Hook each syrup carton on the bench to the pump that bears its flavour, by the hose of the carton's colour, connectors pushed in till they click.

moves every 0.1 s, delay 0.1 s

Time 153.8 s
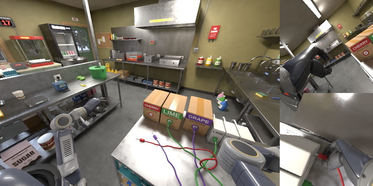C529 R652644326459566563561571465014t515529624i524559626m506557625r490540562l479539556e579582291 L443595373533571562467571437029t515475625i524431626m507431625r490460566l478461559e435635280

Rr500500497l500500498
Rt502525491i497486495m499489495r500500497l500500498
Rt503529489i497485494m499487494l500500498
Rt503531487i497483493m499486492r500501498l500501498
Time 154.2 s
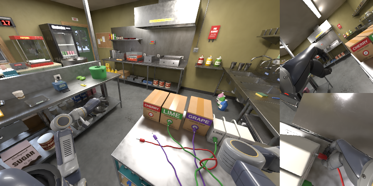C529 R652644326459566563561571465013t515530624i523559625m506557625r490540558l479540553e579582291 L443595373534571562467571437029t515475625i524431626m507431625r490460566l478461559e435635280

Rt502524491i498486495m500489494r500501498l500501498
Rt502525490
Rt502528489i497484494m499487494r499501499l500501499
Rt503531487i497483492m499486492
Rr499502499
Rt504536483i497480491m498483490
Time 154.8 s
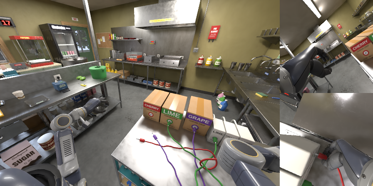C529 R652644326459566563561571465013t516530624i524558625m507557625r490541556l478542551e579583291 L443595373534571562467571437029t515475625i524431626m507431625r490460566l478461559e435635280

R500499502t505545475i495476488m497479487
R501499505501500500500t505547473
R501498509m495479487
R501498511i495476488m498478487
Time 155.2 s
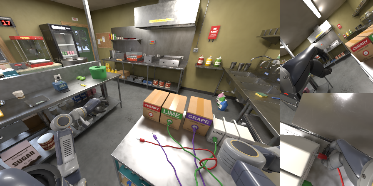C529 R652644327459566563561571465012t514531624i523558625m506557624r490543556l478542551e580583291 L443595374534571562467571437029t515475625i524431626m507431625r490460566l478461559e435635281

R502497513
R503497515
R502499516t508546473e505495500
R501499517
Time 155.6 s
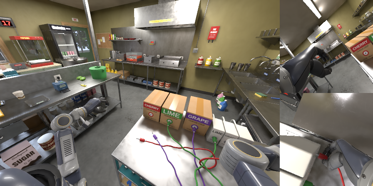C529 R653644329459566562560571464012t513531624i523558625m506557625r490543556l478542551e582582292 L443595374534571562467571438029t515475625i524431626m507431625r490460566l478461559e435635282

R500497518
R499496519
R501495519
R501496516
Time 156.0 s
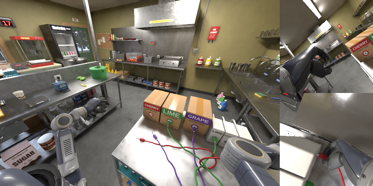C529 R653643330459567563560571464012t514532623i523559625m506558625r490543556l478542551e582581292 L443595374533571562467571438029t515475625i524431626m507431625r490460566l478461559e435635282

hold
R498497511
R498500507
R498501502
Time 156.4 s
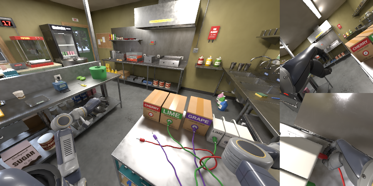C529 R654643330459566563560571464012t514532623i524559625m506558625r490543556l478542551e582581291 L443595374533571562467571438029t515475625i524431626m507431625r490460566l478461559e435635282

R498501501
hold
hold
hold
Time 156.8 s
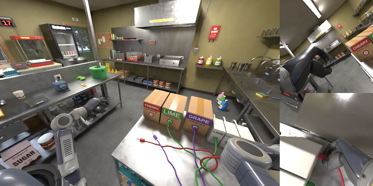C529 R654643329459566563561571465012t515531623i524559625m506557625r490543556l478542551e582581290 L443595374534571562467571437029t515475625i524431626m507431625r490460566l478461559e435635281

R499500501t502525490i497487495m499488494
R500500500t499500500i500499500m500499500
Rt500499500i500501500m500501500
R499499499t500498500i500503500m500503500
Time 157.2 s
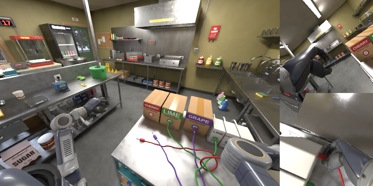C529 R654643329459566563561571465016t515528624i524560625m506558625r490543556l478542551e582581290 L443595374533571562467571437029t515475625i524431626m507431625r490460566l478461559e435635280

Rt500498500i500504500m500504500
R500497497t500494500i500508500m500509500r500499502l500499501
R506489489t500496500i500508500m500510500r501497503l501497503
R509479480500499499500t500498500i500505500m500506500r500498506l500499504
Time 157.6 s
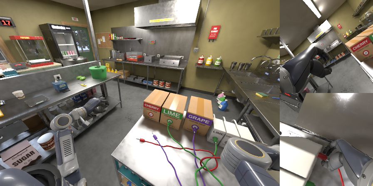C529 R654642328459565563561572466026t515525624i524566625m506565625r490542557l478541552e581581290 L443595373533571562467571437029t515475625i524431626m507431625r490460566l478461559e435635280

R498466473500496496500t500501500r500499504l500499503
R482456471500493493500l500500502e476484512
R464459479499491492500r500500502l500500503e459484515
R450467489499490492500r500500502
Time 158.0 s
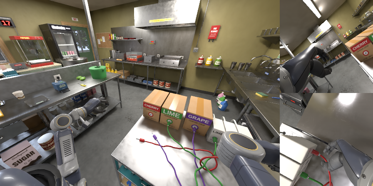C529 R648625316460569560570565471030t515525624i524569625m506569625r490540562l478539556e571574295 L443595373533571562467571437029t515475625i524431626m507431625r490460566l478461559e434635281

R443475497499491492500r500500502l501500502
R440480502500491492500r500500502l501500502
R439484504500491492500r500500502e434502497
R439486505499491492500r500500502e433504490
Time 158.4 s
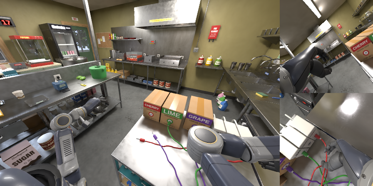C529 R623616316462575554581555481030t515525624i524569625m506569625r490540565l479540559e544574296 L443595373533571562467571437029t515475625i524431626m507431625r490460566l478461559e435635280

R438489507499490491500e432508482 L500499498
R438493510500489491500
R440498513500489490500l500499500
R441503516499489489500
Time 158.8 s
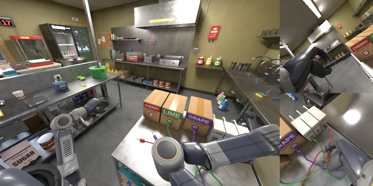C529 R596614321466581548591542494030t515525624i524569625m506569625r490540566l479539559e515581285 L443596373534571562467571437029t515475625i524431626m507431625r490460566l478461559e435635280

R442507519499488489500e451523456
R443510521500487488500e460524453
R443512522500487488500e470525453
R444514521499488488500e478525455
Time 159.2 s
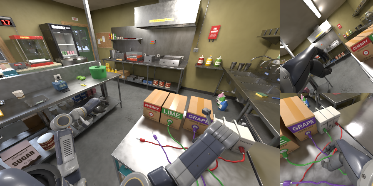C529 R570617330473587541596524511030t515525624i524569625m506569625r490540566l478539559e497592264 L443595373534571562467571437029t515475625i524431626m507431625r490460566l478461559e435635280

R446518521499488489500e487525460
R448523523500488489500e494524466
R451529523500489490500e500523473
R455533522500489490500e504522480
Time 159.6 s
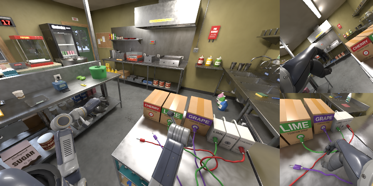C529 R547628340482592536596507528030t515525624i524569625m506569625r490540566l478539559e493603248 L443595374534571562467571437029t515475625i524431626m507431625r490460566l478461559e435635281

R461534520500490491500
R467532518500492493500
R475525514500494495500
R483517509500496496500
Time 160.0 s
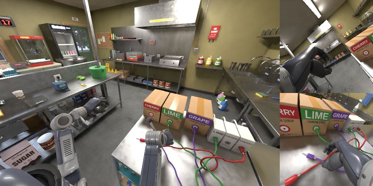C529 R532642348489594534591496540030t515525624i524569625m506569625r490540566l478539559e497610244 L443595374534571562467571437029t515475625i524431626m507431625r490460566l478461559e435635281

R492509503
hold
hold
hold
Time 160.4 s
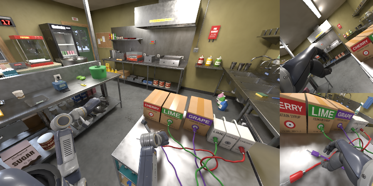C529 R530644350490594533591495542030t515525624i524569625m506569625r490540566l478539559e497611244 L443595373534571562467571437029t515475625i524431626m507431625r490460566l478461559e435635281

R501499499
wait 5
R501499499
hold
R501499499
hold
hold
R501504509
R501510519
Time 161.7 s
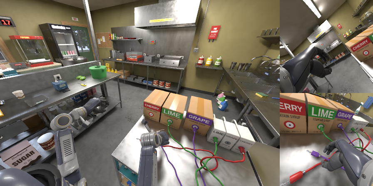C529 R530644350490594533591495542030t515525624i524569625m506569625r490540566l478539559e498611246 L443595374534571562467571437029t515475625i524431626m507431625r490460566l478461559e435635281

R500517522
R500521519e508498517
R500517510
R500510502
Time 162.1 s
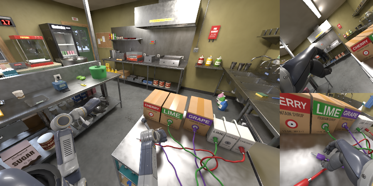C529 R530651359490594533591495542030t515525624i524569625m506569625r490540566l478539559e500610252 L443595373534571562467571437029t515475625i524431626m507431625r490460566l478461559e435635280

R500504499
hold
R501499499
Rt500503500i500496500m500496500
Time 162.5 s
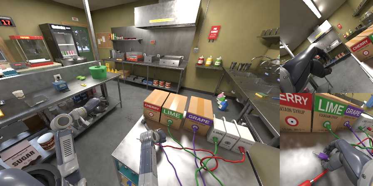C529 R530654360490594533591495542030t515525624i524569625m506569625r490540566l478539559e502611253 L443595373534571562467571437029t515475625i524431626m507431625r490460566l478461559e435635280

Rt500504500i500495500m500495500
Ri500495500m500495500
Rt500503500i500495500m500495500
R500500499t500503500i500495500m500495500
